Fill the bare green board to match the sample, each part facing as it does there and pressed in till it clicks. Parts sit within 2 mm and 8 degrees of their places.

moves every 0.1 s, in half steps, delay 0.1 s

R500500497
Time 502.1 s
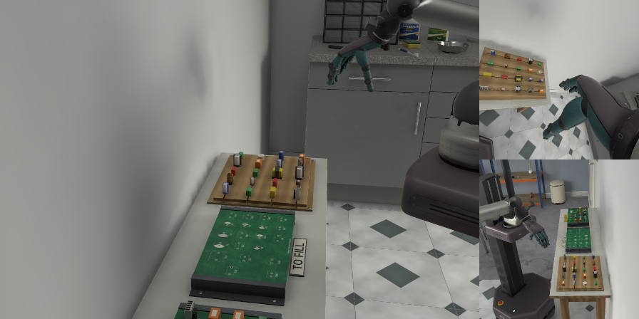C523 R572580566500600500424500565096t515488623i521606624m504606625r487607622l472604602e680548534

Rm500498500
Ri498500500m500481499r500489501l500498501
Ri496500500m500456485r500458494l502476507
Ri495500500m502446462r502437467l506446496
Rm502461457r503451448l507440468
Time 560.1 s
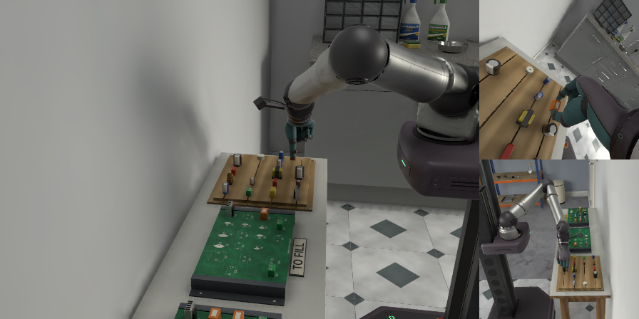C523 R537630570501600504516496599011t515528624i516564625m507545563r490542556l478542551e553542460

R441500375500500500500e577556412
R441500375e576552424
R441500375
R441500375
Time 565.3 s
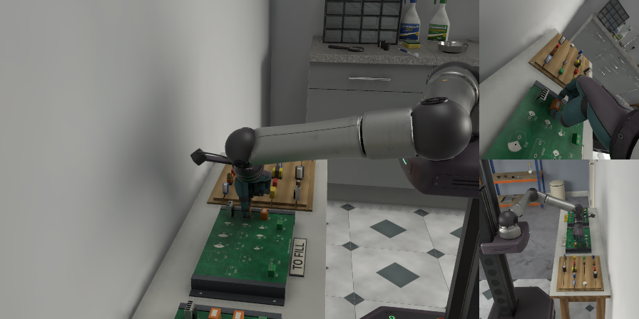C523 R503637501502600504516495599010t515529624i515563625m507545563r490543556l478542551e578565434

R504524500
R504526500
R504526500
R504526500
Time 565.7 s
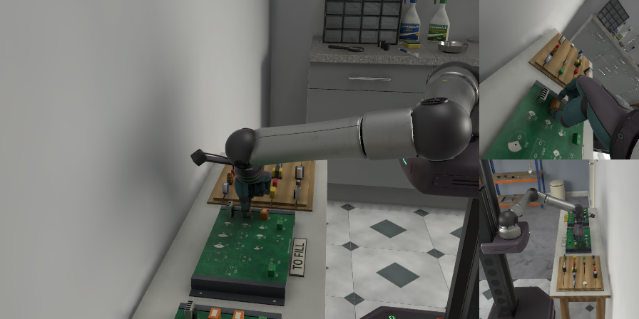C523 R503638501501600505516495599009t515530623i515564625m507545563r490543556l478542551e578565434

R504522500
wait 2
R504510500t502519494i503481493
R504500500t500499500i500499500
R504500500t500498500i500502500
Rt500496500i500503500
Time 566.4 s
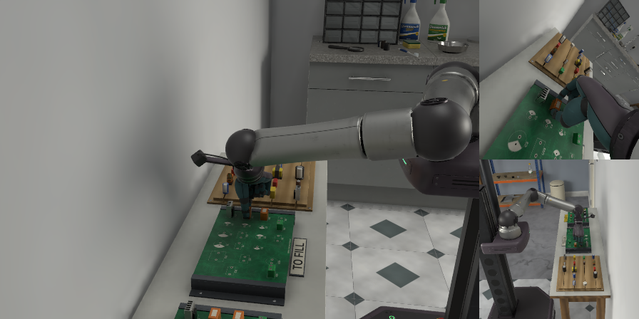C523 R503638501502600504516496599011t515529623i515565625m507545563r490543556l478542551e578565434

hold
R503496501
R503484501i500501500
R503472503500498500500t500499500m500499505r500499502l500499501
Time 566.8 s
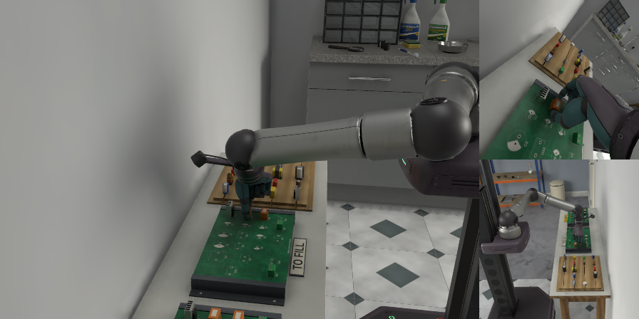C523 R504638501502600504516496599016t515525623i515568625m507545563r490543556l478542551e578565434

R507466510500488500500t500499501i500501500m500499506r500498506l501498505
R511466519498476501500t500502501i500498500m499499510r500498510l501497509e526476491
R516472528499464503500
R519478533501456502500t500502500
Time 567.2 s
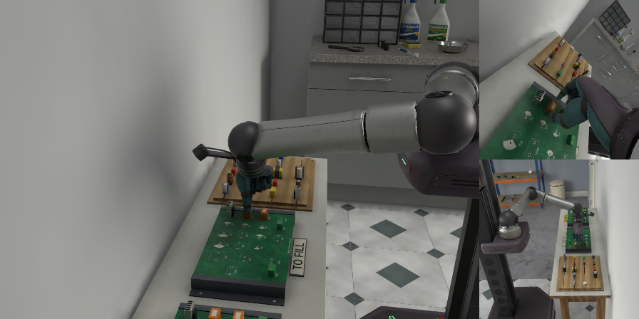C523 R504634502502600504510496599016t515525624i515568625m507543570r490540562l479539556e580561434

R520484535501452502500t501507499i501493499m500501500r500500499l500501499
R520490537500450500500t500502500i500498500m500500501r500499500l500501500
R522494536500450500500t501507499i501494499m500500499r500500499l500500499
R522496536500450500500t499498501i499502501m500500501r500500501l500500501
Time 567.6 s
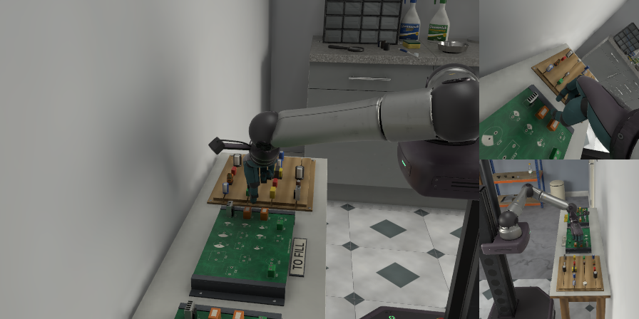C523 R506631506501600504488496599009t516530624i516564625m506544573r490540565l479539559e585555433

R522496536501450502500t499497501
R522498536501450502500
R520498537501450502500i500501500
R521500539500450500500
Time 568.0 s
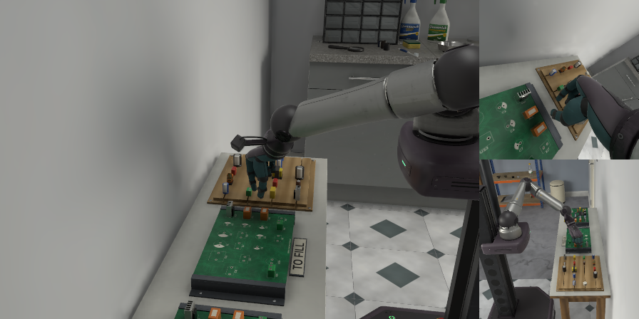C523 R509631512499600504461496592010t515529625i515565626m506543574r490540566l478539559e586542436

R521500539500450500500
R523500538500450500500
R522498536501450502500
R520496535501450502500
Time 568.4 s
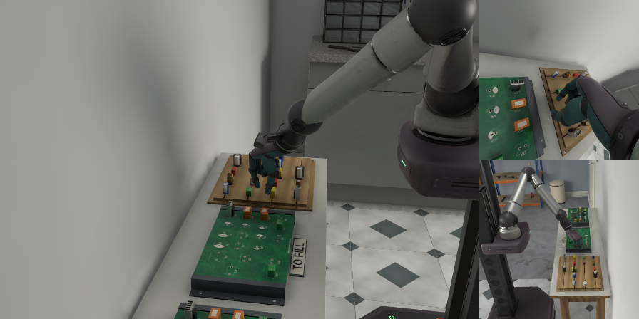C523 R513631519499600503435497576011t515528625i515565625m506543574r490540566l478539560e578518454

R517494534499448503500
R514494533499448503500
R514496533497448503500
R516500532497450503500
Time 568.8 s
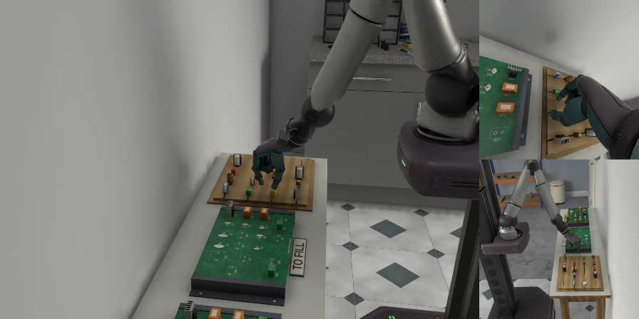C523 R516632525499600503416497554011t515528625i515565625m506543574r490540566l478539560e570500488

R518504531497452503500
R517508530498456501500
R515512524498466501500
R512516517498476501500
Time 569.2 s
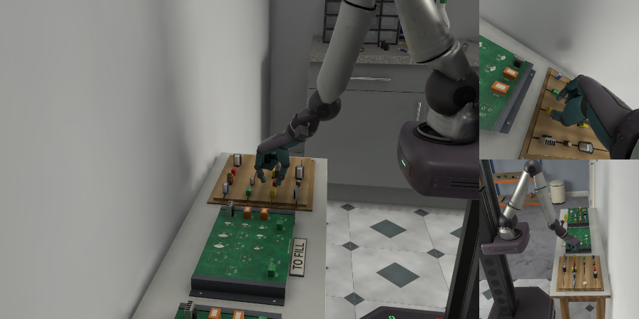C523 R519632530497600502405496530011t515528625i515565625m506543574r490540566l478539560e568497510

R508514509
hold
R503504503
hold
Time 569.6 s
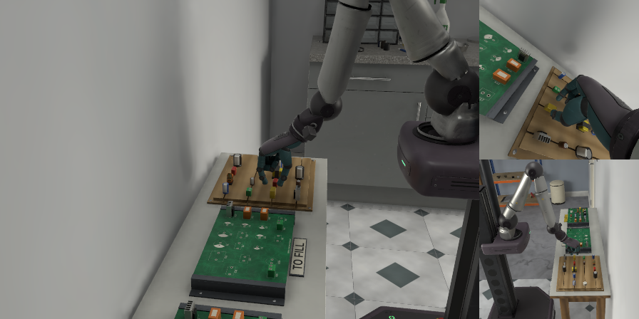C523 R520634531496600501402496520011t515528625i515565625m506543574r490540566l478539560e567498518

hold
hold
R503508501500494500500
R503516501500490500500
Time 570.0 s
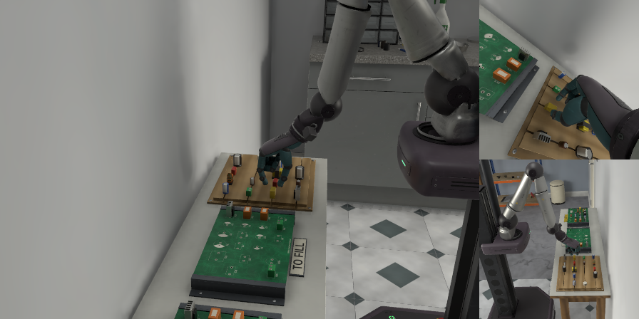C523 R520635532496600501402496520011t515528625i515565625m506543574r490540566l478539560e566498518

R503524501500490500500
R500524500t500507500i500495500
R502520499
R500514500t500506500i500494500
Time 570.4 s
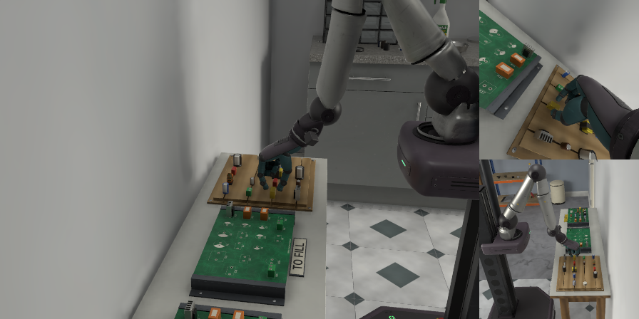C523 R520638532497600500401497515010t515529625i515565626m506543574r490540566l478539560e563501520

Rt500506500i500494500
Rt500501500i501494500
Rt501505498i501496498
Rt501512496i502491496m500500497r500500498l501500498
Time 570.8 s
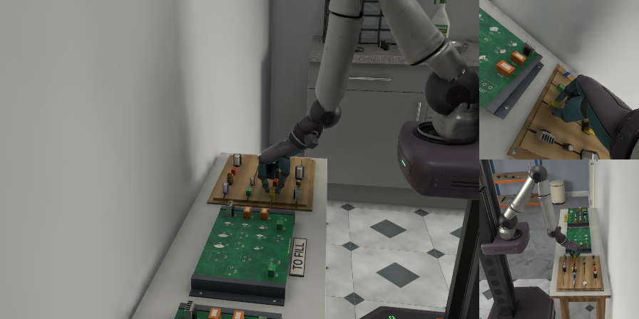C523 R520639532496600500401496515002t515534625i516559626m506543574r490540566l478539560e561502521

Rt502518494i503486494r500500497
Rm500500497r500500497l501500497
R503492501m500500497r500500497
R503480501i501485494m500500497r500500497l501500498
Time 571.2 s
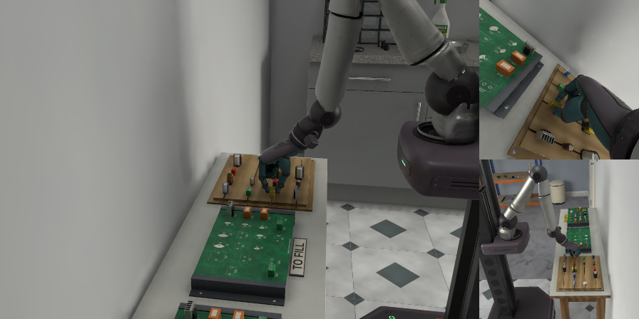C523 R520640532497600500401497515000t515536625i517558625m506544571r490540563l479539557e561503521

R499460494m500500497r500500497l500500498
R497438482m500500497r500500497l500500498
R486432454
R477446416t502516494m500500497r500501497l500501498
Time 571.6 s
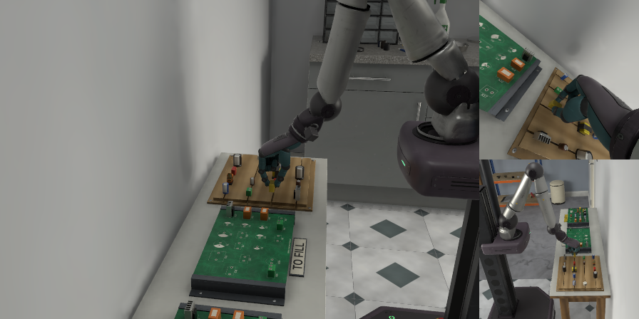C523 R519633530496600501401496515000t515536625i516558625m506544567r490540559l479539554e567499520

R469468387
R463484370m500500497l500501498
R460492363
R461496360m500501498r500501499l500501499
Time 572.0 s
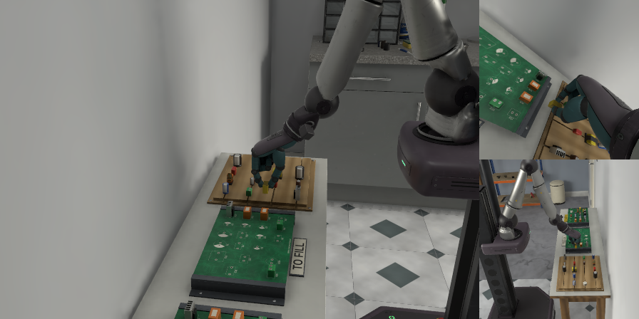C523 R515628516497600501401496515000t515536624i516558625m506544564r490541557l479540552e573494506

R461498360500500500500
R462500362
R461498360503500501500r499502499
R461498360
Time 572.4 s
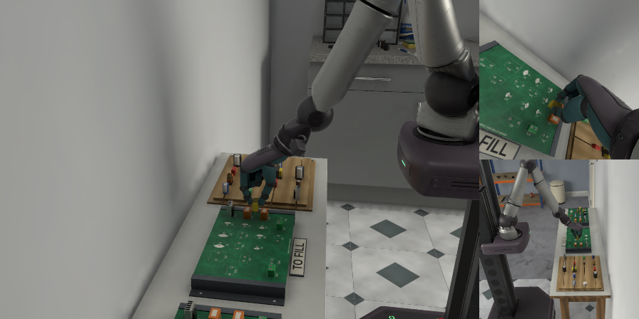C523 R507628491497600501401497515001t515536624i516558625m506545562r490542556l478541551e575498486

R460496358501500502500
R460496358
R461498360
R463502365
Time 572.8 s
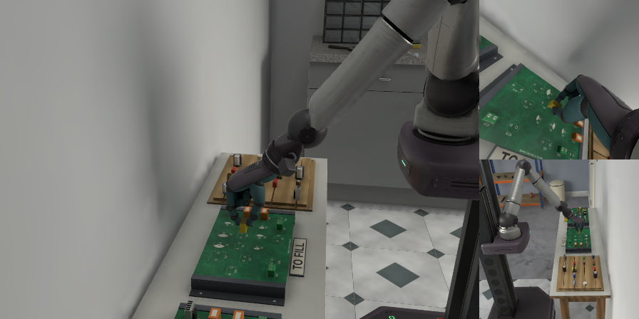C523 R500628468497600502401497516001t515536624i516558625m506545562r490543556l478542551e584508461

R470510385
R478518414
R485522445
R493522473
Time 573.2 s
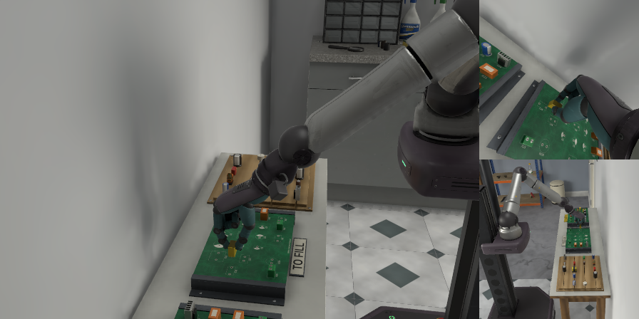C523 R495630451497600502401497516001t515536624i516558625m506545562r490543556l478542551e593522443

R498520490
R499516498
R501512502
hold
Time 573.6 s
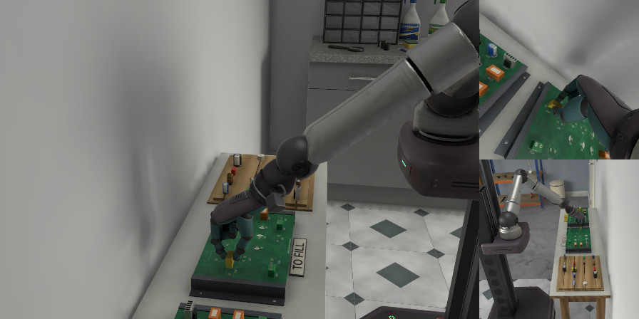C523 R494633448497600502401496515001t515536624i516558625m506545562r490543556l478542551e593527441

R503504503
hold
hold
hold
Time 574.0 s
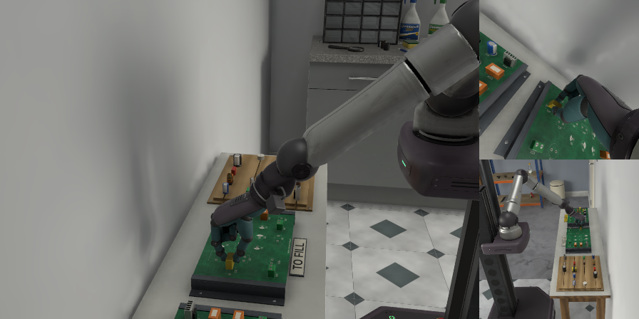C523 R495634448497600502401496515001t515536624i516558625m506545562r490543556l478542551e592527441

R503500501
R503504501501500502500
R503508501
R503510501
R503510501
R501510502
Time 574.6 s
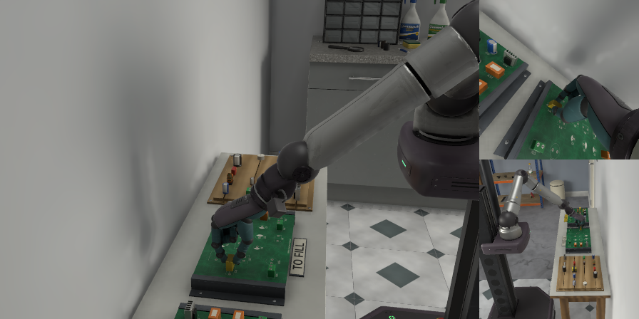C523 R495635448496600502401496515001t515536624i516558625m506545562r490543556l478542551e592528440

R501512502
hold
R503510503
hold
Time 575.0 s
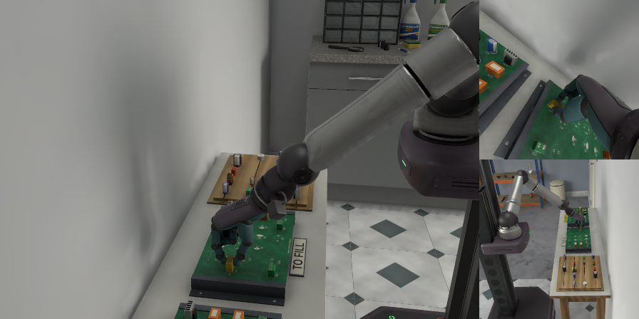C523 R495636448496600502401495515001t515536624i516558625m506545562r490543556l478542551e592529440

hold
hold
R503512501
hold
R503514503
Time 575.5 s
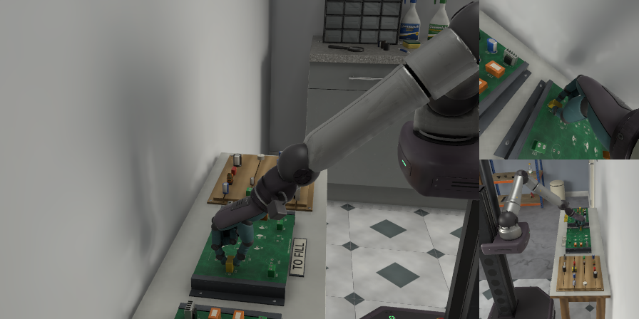C523 R495636448495600502401495516000t515536624i516558625m506545562r490543556l478542551e592529440

R503514503
hold
hold
Rt503522491i504477490m500500501
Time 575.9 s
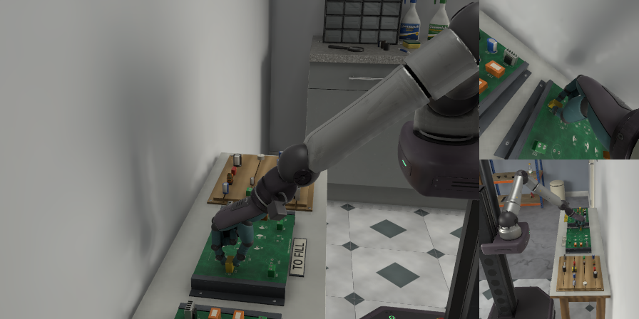C523 R495636448495600502401495516000t515537624i516559625m506545562r490543556l478542551e592529440

R503514503t505528487i506471486
R503516503
R503518503i504470485
R503518503i506471486m500500499
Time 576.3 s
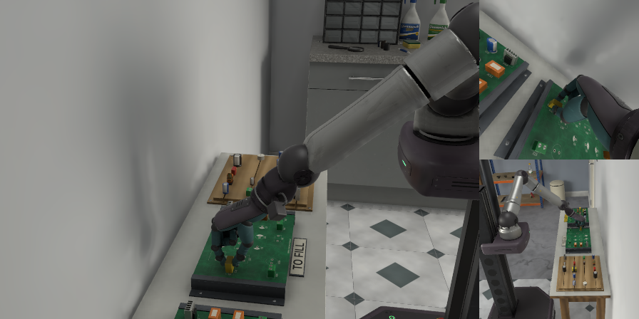C523 R495637448495600502401495516000t515538623i516559625m506545563r490543556l478542551e592529440

R503520503
hold
Rt504528487
hold
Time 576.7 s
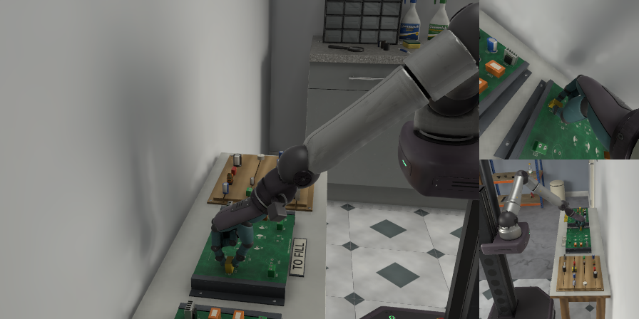C523 R495637448495600502401495515000t515538623i516559625m507545562r490543556l478542551e591529440

hold
Rt505533483i507466481
R505520502t505534482i507464480
R506522504
R506524504t505534482i507464480
R506526504
hold
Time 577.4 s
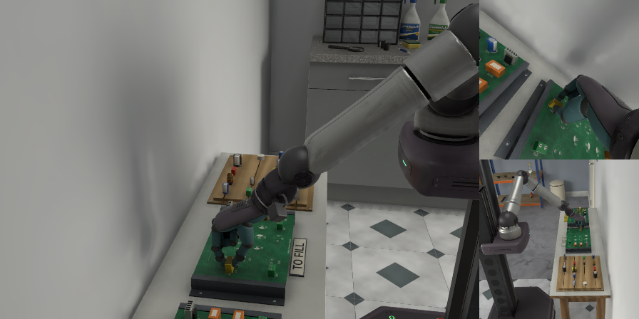C523 R495637448495600502401495516000t515539623i516559625m507545562r490543556l478542551e591529440

R504526505
R503522503499500498500
hold
hold
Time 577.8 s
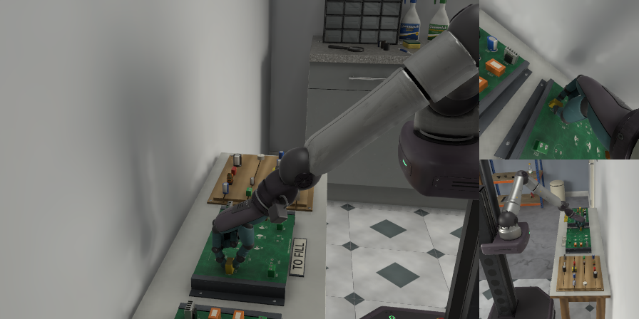C523 R495638448494600501401494516000t515538623i516559625m507545562r490543556l478542551e591530440

hold
R503510503t504527488i505472487
R503500503t501509497i501490497
R503500503t500499500i500501500
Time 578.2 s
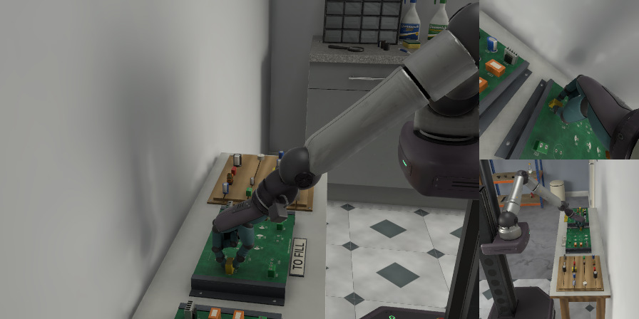C523 R495638448495600501401495516000t515538623i516560625m507545562r490543556l478542551e591529440

Rt500497500i500503500
Rt500497500i500503500
R503500503
hold
